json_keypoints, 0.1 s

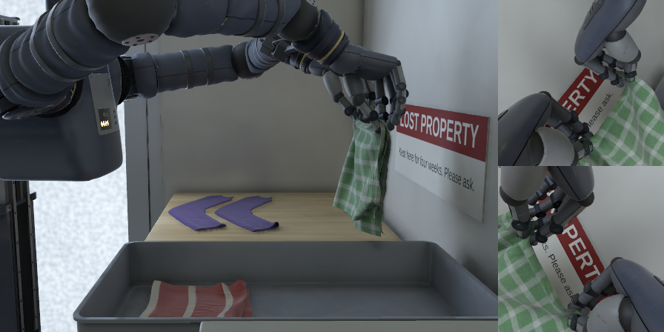R 626 -154 286, 33 -14 -93, 84 49 23, 0, tips 15 35 124, 22 49 125, 5 48 126, -12 47 121, -28 48 110. L 601 -35 288, 33 -13 -94, -82 45 -35, 0, tips 17 -45 124, 23 -55 127, 4 -51 125, -12 -47 122, -27 -49 110. Base. Camera 473 -1061 355, -7 99 -15, 100 7 0
{"right": {"points": [585.9, -137.0, 398.4, 617.3, -158.5, 284.1, 634.2, -148.7, 288.7], "thumb": [15.2, 34.7, 124.3], "index": [21.8, 49.5, 125.4], "middle": [5.4, 48.0, 126.1], "ring": [-12.1, 46.7, 121.5], "little": [-27.7, 48.5, 109.5]}, "left": {"points": [561.6, -20.2, 400.2, 592.5, -30.9, 284.3, 608.9, -39.8, 291.2], "thumb": [17.2, -44.6, 123.5], "index": [23.1, -55.1, 126.5], "middle": [4.3, -50.6, 125.2], "ring": [-12.4, -47.2, 121.9], "little": [-27.2, -48.7, 109.6]}, "base": [0.0, 0.0, 0.000]}

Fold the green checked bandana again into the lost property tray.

{"right": {"points": [597.3, -185.6, 394.6, 632.4, -208.5, 281.8, 649.6, -199.6, 287.1], "thumb": [18.2, 65.2, 111.0], "index": [18.7, 31.4, 117.0], "middle": [4.4, 38.7, 121.2], "ring": [-12.1, 46.8, 121.6], "little": [-27.6, 48.4, 109.5]}, "left": {"points": [578.9, -68.4, 395.5, 614.1, -80.5, 281.0, 629.8, -90.3, 288.6], "thumb": [18.7, -70.8, 110.0], "index": [19.4, -35.6, 117.9], "middle": [4.9, -42.0, 120.6], "ring": [-12.4, -47.1, 121.9], "little": [-27.1, -48.6, 109.6]}}
